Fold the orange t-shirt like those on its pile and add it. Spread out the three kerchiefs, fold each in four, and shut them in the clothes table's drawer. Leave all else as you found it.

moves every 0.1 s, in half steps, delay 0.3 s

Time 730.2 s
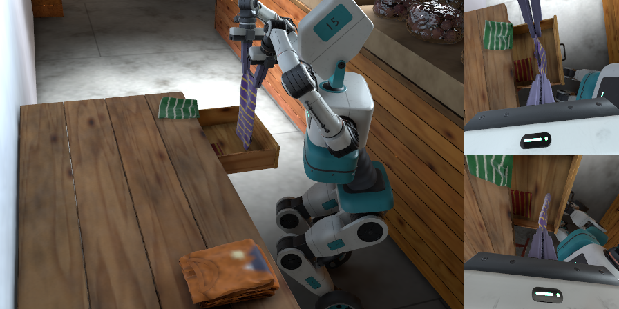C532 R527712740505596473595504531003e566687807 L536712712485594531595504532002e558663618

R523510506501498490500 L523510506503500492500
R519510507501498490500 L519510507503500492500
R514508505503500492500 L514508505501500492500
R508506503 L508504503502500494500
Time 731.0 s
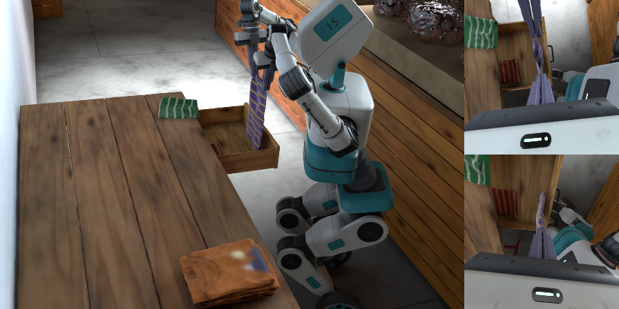C532 R535715743515596476595493531003e567688809 L544715715496594535595493532002e556664618

hold
hold
hold
hold
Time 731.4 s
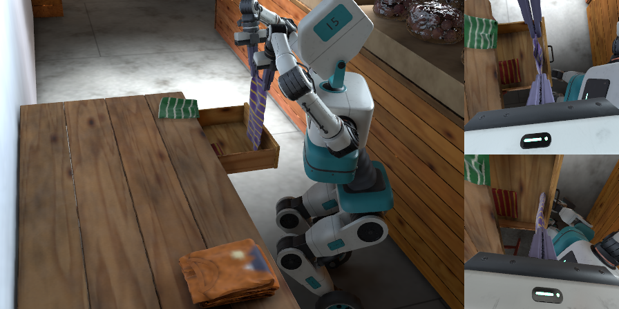C532 R535715743515596476595493531003e567688809 L544715715496594535595493532002e556664618

hold
hold
hold
hold
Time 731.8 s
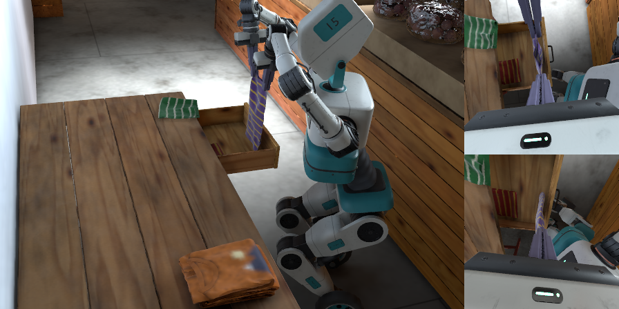C532 R535715743515596476595493531003e567688809 L544715715495594535595493532002e556664618

hold
R500504500498500498500 L502502498498502500500
R502508498496500496500 L502502496496502498500
R502512498496500496500 L502504498496500496500
R500514498496500496500 L500504498496500496500
R500514498496500496500 L500506498494502496500
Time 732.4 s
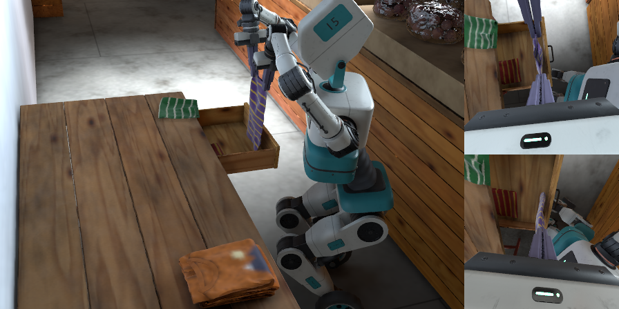C532 R535716743516596475595493531003e567689809 L544715715496594534595493531002e556664618

R500516500496500498500 L500508498
R500520500496500498500 L500514498496500498500
R498522500496502498500 L500520498496500498500
R496522498496502498500 L498522500496500498500
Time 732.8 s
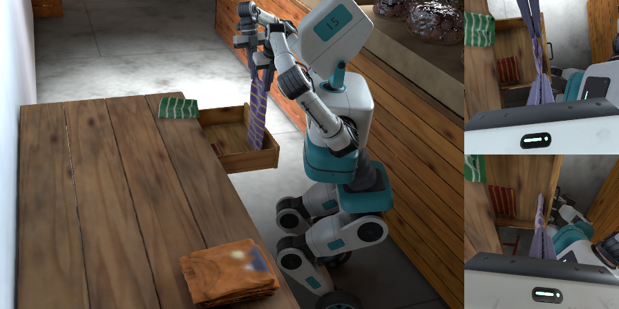C532 R535719742518594472595491531003e567692811 L544716714499595530595492531002e555665620

R496520498496500500500 L496522500496500500500
R490516497 L488518497
R482514495498500502500 L481514493498500502500
R475512492498500504500 L475512492498500504500e500500496
